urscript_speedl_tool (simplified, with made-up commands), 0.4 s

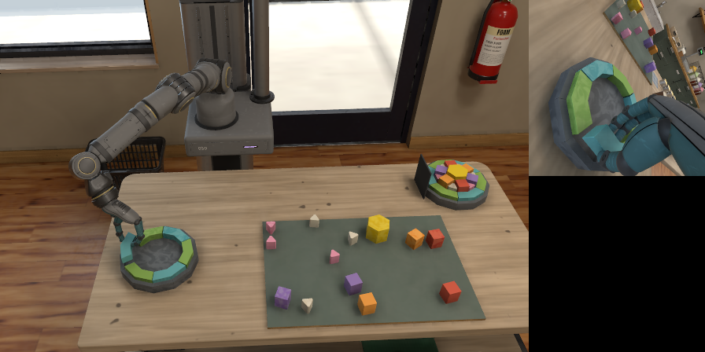R -352 909 805, -13 96 -23, 95 5 -29, 21, tips 13 22 104, 20 55 105, 5 55 105. Base. Camera 974, -1 66 76, 100 1 0

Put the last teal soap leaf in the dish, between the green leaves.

speedl(in_tool([0.006, 0.003, 0.020, 0.00, 0.00, 0.00]), a=5)
rq_move(237)
set_thumb([0.000, 0.000, 0.000])
set_index([0.000, 0.000, 0.000])
set_middle([0.000, 0.000, 0.000])
set_base([0.000, 0.000, 0.000])
